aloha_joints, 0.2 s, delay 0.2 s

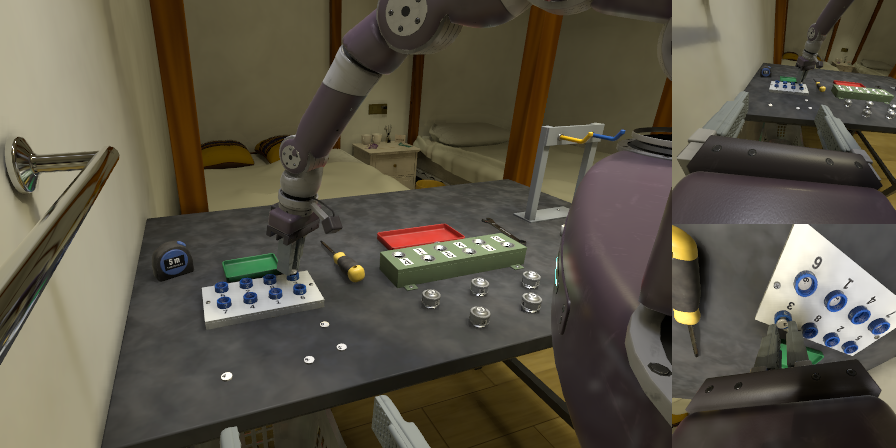R joints 2 64 29 51 1 25 -2, 593 -205 41, 20 0 -98, 1 100 0, 14. L joints 78 36 81 88 -112 -75 151, 264 181 179, 79 -61 -7, -62 -78 -8, 94. Torso joints 807. Camera 151 339 411, 49 -79 -38, -85 -53 0
[1.360, 0.629, 1.422, 1.540, -1.955, -1.315, 2.639, 1.00, 0.033, 1.109, 0.509, 0.889, 0.012, 0.436, -0.032, 0.14, 0.807]

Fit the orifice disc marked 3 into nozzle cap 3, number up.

[1.360, 0.630, 1.422, 1.540, -1.955, -1.315, 2.639, 1.00, 0.031, 1.115, 0.505, 0.883, 0.009, 0.439, -0.027, 0.26, 0.807]
